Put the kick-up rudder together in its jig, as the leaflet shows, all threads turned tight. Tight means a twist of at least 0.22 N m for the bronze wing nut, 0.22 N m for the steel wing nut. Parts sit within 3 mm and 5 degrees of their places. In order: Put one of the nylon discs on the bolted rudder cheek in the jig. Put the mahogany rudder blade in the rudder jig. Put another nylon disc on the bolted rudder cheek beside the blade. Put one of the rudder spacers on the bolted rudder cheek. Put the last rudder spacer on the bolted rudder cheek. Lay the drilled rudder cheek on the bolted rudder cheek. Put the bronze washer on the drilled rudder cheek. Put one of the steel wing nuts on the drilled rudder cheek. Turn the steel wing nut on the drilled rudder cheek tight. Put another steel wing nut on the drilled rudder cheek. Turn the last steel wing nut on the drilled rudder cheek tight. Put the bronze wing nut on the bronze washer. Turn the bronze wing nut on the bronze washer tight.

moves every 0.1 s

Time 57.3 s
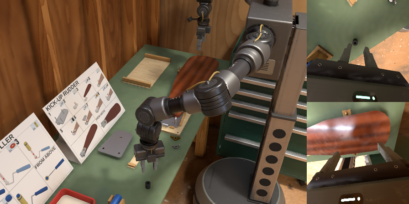C537 R574736704500600500533500594110e600648755 L498764483500600501597500524035e548663471

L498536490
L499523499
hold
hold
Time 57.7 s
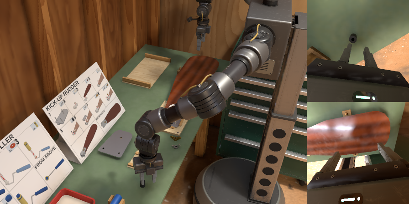C537 R573736704500600500533500594110e600648755 L497774480500600500597500524035e545667473

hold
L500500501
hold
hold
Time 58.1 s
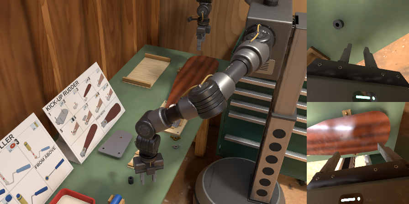C537 R574736704500600500533500594110e600648755 L497774481500600500597500524035e545667473

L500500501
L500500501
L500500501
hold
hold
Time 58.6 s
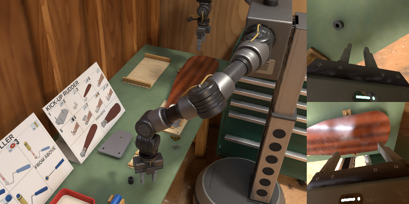C537 R574736704500600500533500594110e600648755 L497775481500600500597500524035e545667473

L489500504500500500510
L478500509
L467500513
L464500514
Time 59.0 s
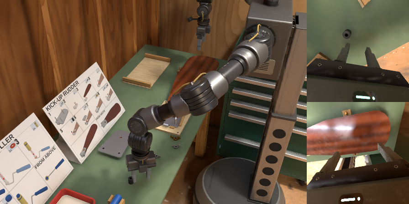C537 R574736704500600500533500594110e600648755 L490775484500600500597500524045e539668478

L467499513
L476499509
L487499505
L496500501
